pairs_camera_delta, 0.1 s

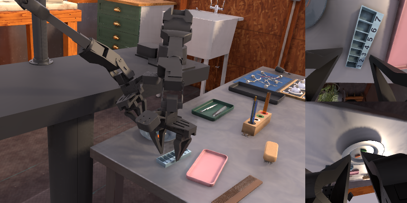R -29 65 996, 42 88 22, 25 -35 90, 22. L 44 147 884, -4 95 30, 72 24 -65, 56. Camera 489, 9 -92 -38

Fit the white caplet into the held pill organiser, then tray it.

R: grip=+1 | L: position x=+0 y=+0 z=+0 rotation rx=-0.1 ry=-0.1 rz=+0.1 grip=-8
